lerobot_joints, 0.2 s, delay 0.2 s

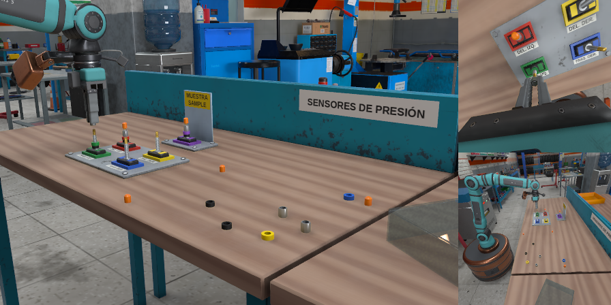R joints -26 8 95 0 77 -165, 662 299 101, 0 0 -100, 20 -98 0, 12. Camera 543 -873 296, 36 90 -25, 92 -38 -2
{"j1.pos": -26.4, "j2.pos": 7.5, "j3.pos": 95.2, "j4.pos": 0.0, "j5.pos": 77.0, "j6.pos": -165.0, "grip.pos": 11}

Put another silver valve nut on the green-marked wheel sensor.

{"j1.pos": -26.5, "j2.pos": 7.7, "j3.pos": 95.8, "j4.pos": -0.1, "j5.pos": 76.2, "j6.pos": -164.9, "grip.pos": 0}
